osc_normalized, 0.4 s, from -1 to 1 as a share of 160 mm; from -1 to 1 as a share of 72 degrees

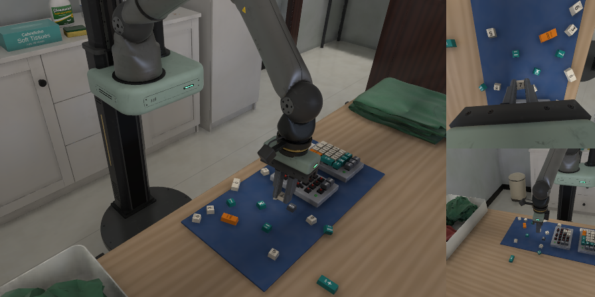R 656 -52 62, 0 -6 -100, -100 -9 1, 16. Base. Camera 978 -572 596, -57 59 -57, 70 71 2

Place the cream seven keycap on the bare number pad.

[-0.023, 0.460, 0.036, 0.001, -0.035, 0.578, 0.87, 0.000, 0.000, 0.000]
